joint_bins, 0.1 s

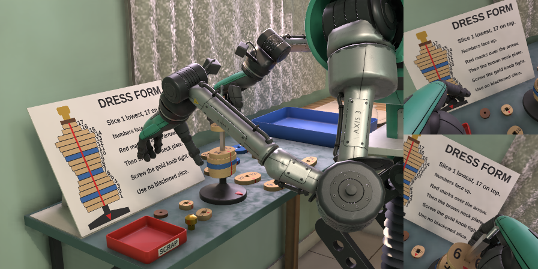R joints 78 21 -87 116 36 -84 99, 413 97 190, -1 26 -97, 100 1 0, 26, tips 15 17 124, 16 73 125, 6 45 66, -10 42 59, -21 41 53. L joints -15 28 32 132 59 -82 11, 372 312 173, 1 -39 -92, -100 -1 0, 96, tips 15 12 123, 21 -106 124, 4 -106 125, -13 -107 122, -28 -104 102. Torso joints 280. Camera -295 1054 496, 60 -75 -27, -78 -62 -2

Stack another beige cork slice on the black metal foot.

123 128 123 123 121 134 130 30 128 129 127 128 126 128 128 128 127 128 128 128 128 128 127 128 128 128 128 128 128 128 255 128 128 128 128 128 128 128 128 128 128 128 128 128 128 128 128
